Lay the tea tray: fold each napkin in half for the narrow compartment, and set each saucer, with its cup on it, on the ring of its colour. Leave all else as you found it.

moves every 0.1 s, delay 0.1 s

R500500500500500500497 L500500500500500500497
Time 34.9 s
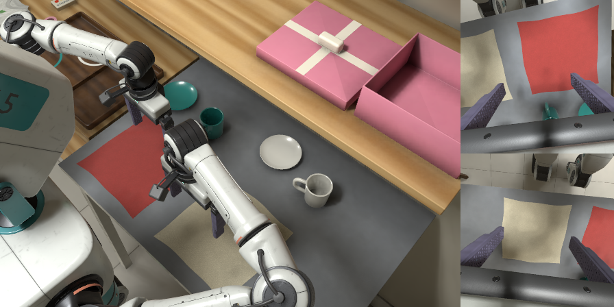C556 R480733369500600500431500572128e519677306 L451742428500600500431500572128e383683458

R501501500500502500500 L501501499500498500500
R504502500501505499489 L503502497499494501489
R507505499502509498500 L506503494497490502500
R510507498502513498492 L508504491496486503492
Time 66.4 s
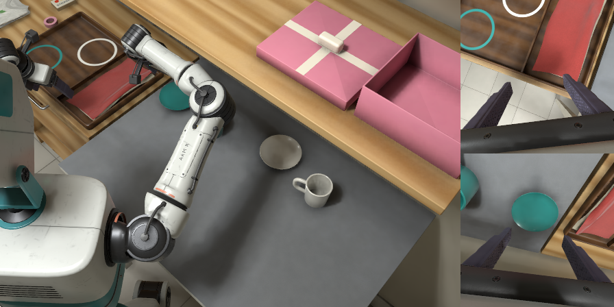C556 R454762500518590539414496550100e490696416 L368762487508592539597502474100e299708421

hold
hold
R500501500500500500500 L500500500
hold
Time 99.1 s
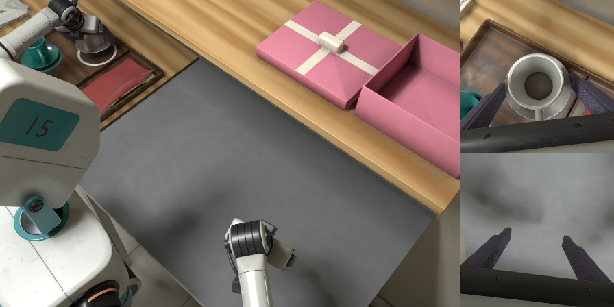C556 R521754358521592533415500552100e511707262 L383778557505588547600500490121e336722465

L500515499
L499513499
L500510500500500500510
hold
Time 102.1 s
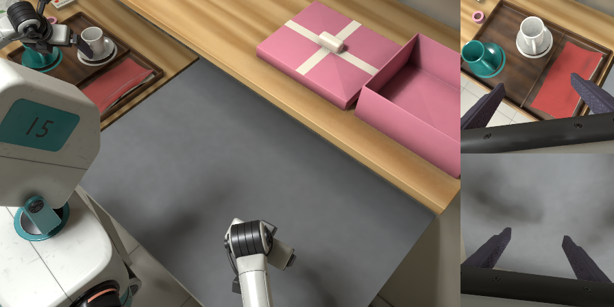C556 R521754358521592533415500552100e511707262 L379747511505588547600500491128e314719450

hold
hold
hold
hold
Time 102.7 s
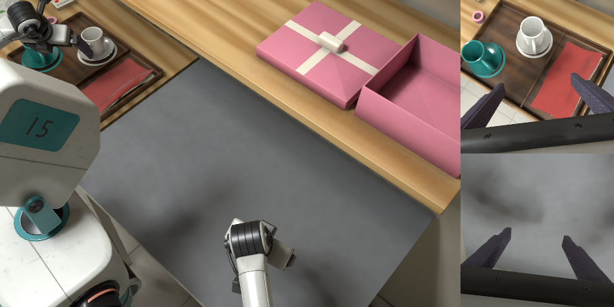C556 R521754358521592533415500552100e511707262 L379747511505588547600500490128e314719450

done
